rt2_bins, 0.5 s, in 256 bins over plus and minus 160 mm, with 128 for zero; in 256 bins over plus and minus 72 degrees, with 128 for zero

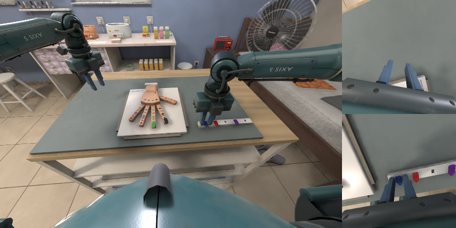R 392 -160 38, 0 0 -100, 0 -100 0, 21. L 583 274 98, 0 0 -100, 85 -53 0, 30. Base. Head -4 45. Camera 110 -6 376, 70 -5 -71, -8 -100 0

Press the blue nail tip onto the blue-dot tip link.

0 128 129 136 128 128 128 255 128 128 128 128 128 128 185 128 128 128 128 128
